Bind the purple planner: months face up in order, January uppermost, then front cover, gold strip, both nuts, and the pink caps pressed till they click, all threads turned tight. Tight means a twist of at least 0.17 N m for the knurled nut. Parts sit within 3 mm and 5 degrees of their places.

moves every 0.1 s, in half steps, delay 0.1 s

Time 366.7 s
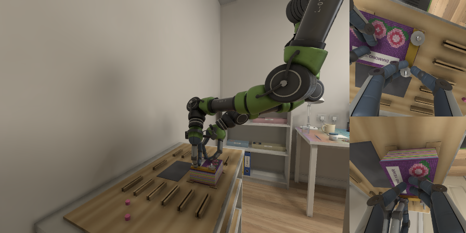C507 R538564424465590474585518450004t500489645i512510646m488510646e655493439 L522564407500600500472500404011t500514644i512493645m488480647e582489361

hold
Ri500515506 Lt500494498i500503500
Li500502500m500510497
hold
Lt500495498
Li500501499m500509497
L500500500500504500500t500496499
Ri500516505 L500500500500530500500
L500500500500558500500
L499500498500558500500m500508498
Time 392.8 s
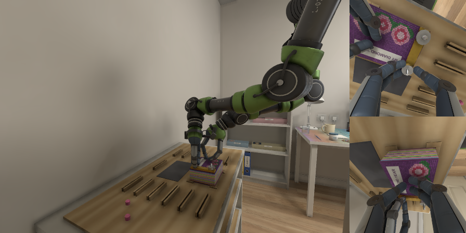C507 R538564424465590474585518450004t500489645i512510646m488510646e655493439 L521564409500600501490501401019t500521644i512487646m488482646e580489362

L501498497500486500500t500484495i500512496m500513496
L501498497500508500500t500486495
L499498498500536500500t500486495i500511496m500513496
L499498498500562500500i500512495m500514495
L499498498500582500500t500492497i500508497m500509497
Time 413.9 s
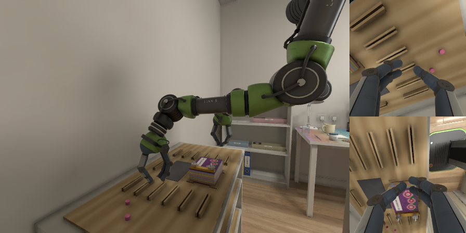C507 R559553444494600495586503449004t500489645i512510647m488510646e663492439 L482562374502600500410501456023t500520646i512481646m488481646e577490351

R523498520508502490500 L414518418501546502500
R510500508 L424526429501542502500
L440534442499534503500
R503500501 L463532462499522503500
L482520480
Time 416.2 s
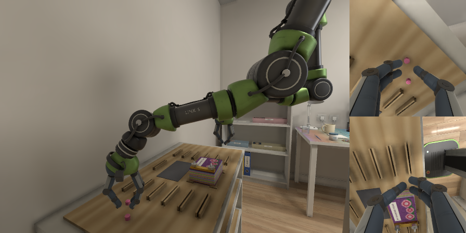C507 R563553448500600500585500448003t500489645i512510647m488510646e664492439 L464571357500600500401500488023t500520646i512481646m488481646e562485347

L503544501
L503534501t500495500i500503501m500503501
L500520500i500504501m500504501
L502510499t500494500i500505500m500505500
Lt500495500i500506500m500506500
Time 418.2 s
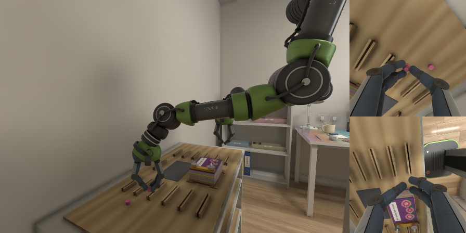C507 R563553448500600500585500448003t500489645i512510647m488510646e664492439 L480566373500600500401500488006t500512645i512487647m488491645e578490349

L588466587
L588466587
L588466587
L588466587t500495498i500507497m500502498
L587466585i500507498m500502499
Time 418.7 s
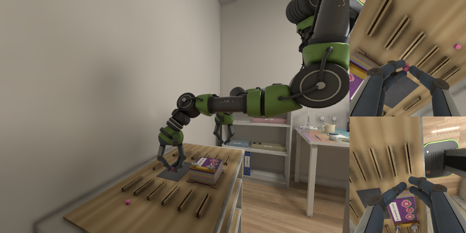C507 R563553448500600500585500448003t500489645i512510647m488510646e664492439 L499559392500600500401500488005t500511645i512487647m488492645e589492348

L587466584
L578470574t500494498i500509497
L564476563m500503499
L542488540
L521498521t500496498i500507497m500502499
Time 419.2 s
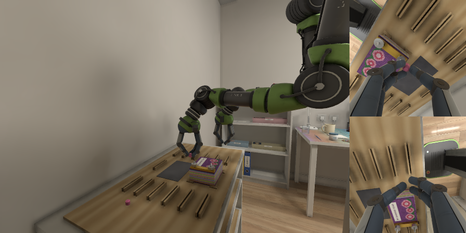C507 R563553448500600500585500448003t500489645i512510647m488510646e664492439 L516552410500600500401500488005t500511645i512487647m488492645e593493348

Lt500497499i500505498m500501500
Lm500500499
Li500506498
Lm500501500
hold
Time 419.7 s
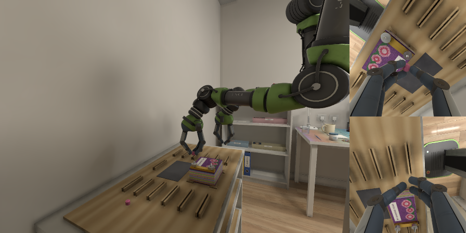C507 R563553448500600500585500448003t500489645i512510647m488510646e664492439 L519552412500600500401500488006t500512645i512487647m488491645e592492349

Lt500496499m500502500
hold
Lm500501499
hold
Lt500497499i500504499
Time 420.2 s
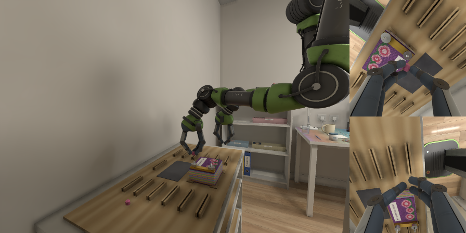C507 R563553448500600500585500448003t500489645i512510647m488510646e664492439 L519552412500600500401500488006t500512645i512488647m488492645e592492349

Li500505498m500499500
hold
Lm500501500
hold
hold
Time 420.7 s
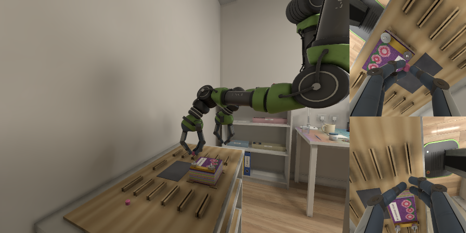C507 R563553448500600500585500448003t500489645i512510647m488510646e664492439 L519552412500600500401500488006t500512645i512487647m488491645e592492349

hold
L501500497
hold
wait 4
L503502492495500498500
L502508486491500495500
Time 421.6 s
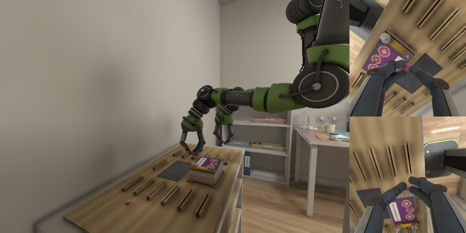C507 R563553448500600500585500448003t500489645i512510647m488510646e664492439 L519552412500600500401500488006t500512645i512487647m488491645e592492349

L503514483489500494500
L503520483489500494500
L503518488
L501514493
L501510497
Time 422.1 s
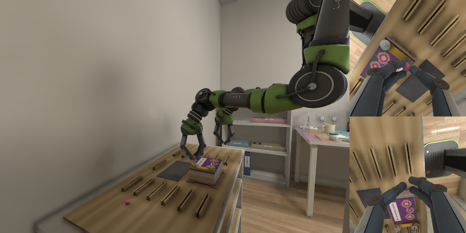C507 R563553448500600500585500448003t500489645i512510647m488510646e664492439 L519556409504600493401503488006t500512645i512487647m488491645e591492350

L502508499
L502508499
L502508499
L502506499
hold
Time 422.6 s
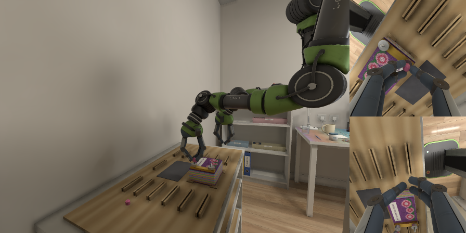C507 R563553448500600500585500448003t500489645i512510647m488510646e664492439 L519558409504600493401503488006t500512645i512488647m488491645e591492350

hold
hold
L502502499
Lt500498499i500503499m500500499
Lt500499500i500501500m500500499
L502500499500502500500t500501500i500499500m500499500
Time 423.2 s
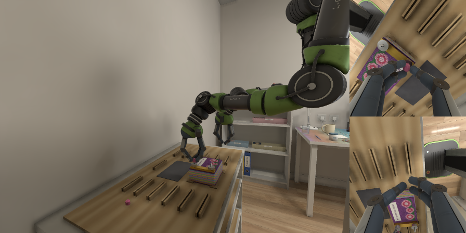C507 R563553448500600500585500448003t500489645i512510647m488510646e664492439 L519559409504600493401503488006t500513646i512488647m488492645e591492350

Lt500502500i500498500m500498501
Lt500503500i500497500m500496501
L501496497505500502500t500503500i500497500
L503494497511498506500i500498500m500497500
L503486497511498506500m500497501
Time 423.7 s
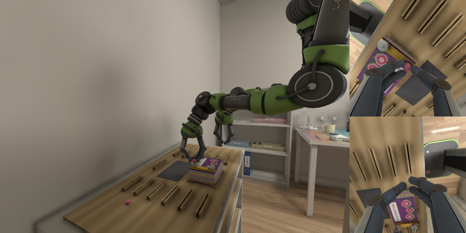C507 R563553448500600500585500448003t500489645i512510647m488510646e664492439 L519559409504600493401503489012t500516646i512484647m488488645e591492350

L503478497510498507500t500495500i500505500m500502501
L504476498506500504500t500494500i500506500
L504480498t500494500i500506500m500504501
L508488498t500494499i500506499m500505500
L509492500t500494500i500506500m500505500
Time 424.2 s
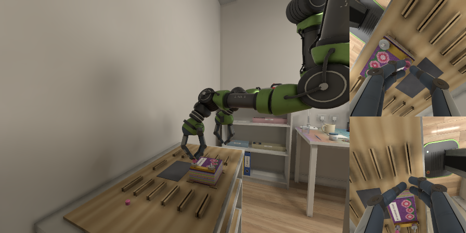C507 R563553448500600500585500448003t500489645i512510647m488510646e664492439 L520555409500600500401500488006t500511646i512489647m488489647e594493347

L509498500t500495500i500506500m500506500
Lt500497499i500502499m500503499
L504504498t500487493i500511495m500511495
L502504499t500479487i500517491m500517491
L500508500t500475484i500521489m500521489
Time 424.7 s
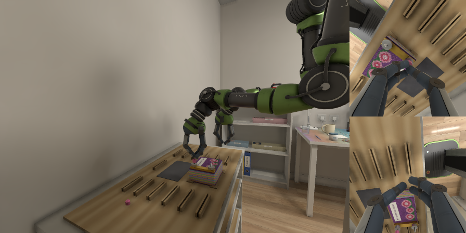C507 R563553448500600500585500448003t500489645i512510647m488510646e664492439 L521555409500600500401500488000t500504644i512495646m488496646e595493346

L497510499t500482490i500515493m500515493
L497514499t500490495i500508496m500509496
L497518497t500497499i500503499m500503499
L497524497t500504502i500498501m500499501
L494530496t500493496i500507496m500508496
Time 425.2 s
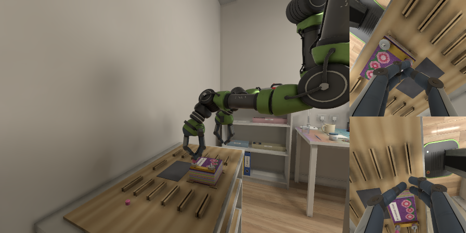C507 R563553448500600500585500448003t500489645i512510647m488510646e664492439 L520556409500600500401500488000t500500642i512497645m488497646e594493347

L495532498t500483489i500517491m500518490
Lt500478484i500522488m500524486
L497528497
L499524498t500479486i500523489
L502512499t500481488
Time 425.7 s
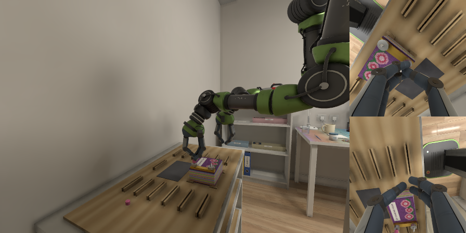C507 R563553448500600500585500448003t500489645i512510647m488510646e664492439 L519557409500600500401500488000t500496639i512498643m488500644e593493347

L511496499t500485491i500517491m500517490
L516486501
L516478501i500514492m500514492
L511476499t500494496i500506496m500506496
Lt500511504i500492502m500492502
